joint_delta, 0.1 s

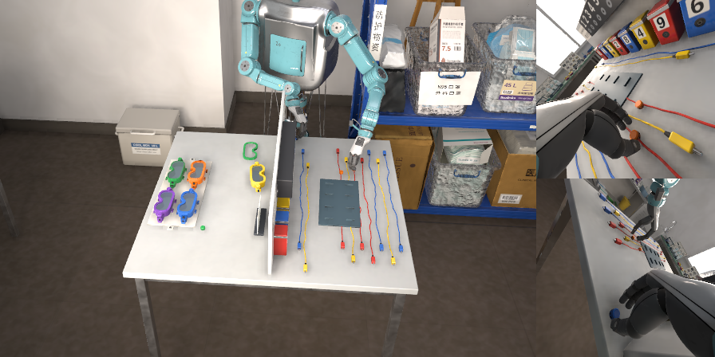R joints 39 -9 -81 76 7 -61 26, 359 178 31, 16 -11 -98, 55 83 0, 30, tips 15 24 124, 21 69 125, 4 69 125. L joints 13 48 -7 69 58 -44 -15, 473 520 30, 0 0 -100, -100 -1 0, 30, tips 14 -25 125, 21 -70 125, 4 -70 125. Torso joints 388. Base. Camera 2472 1113 1483, -71 -37 -60, -46 89 1

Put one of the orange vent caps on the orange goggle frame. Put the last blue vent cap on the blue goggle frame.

R512500476479509520522497t500502500i500498500m500498500 L506490495479508512480495t501495500i500502500m500503500 B500500500
